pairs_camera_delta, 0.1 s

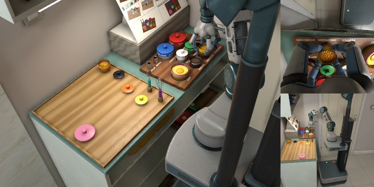R 315 -224 1510, 7 70 71, -99 14 -4, 49, tips 0 -34 156, 34 0 157, 0 34 157, -34 0 157. Base. Camera 1838, -7 -69 -72

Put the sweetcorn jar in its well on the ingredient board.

position x=+1 y=+5 z=+5 grip=-15 thumb thumb_x=+0 thumb_y=+24 thumb_z=-10 index index_x=-37 index_y=+0 index_z=-20 middle middle_x=-2 middle_y=-41 middle_z=-24 ring ring_x=+40 ring_y=+0 ring_z=-23 | base forward=+0 left=+0 turn_left=+0.0
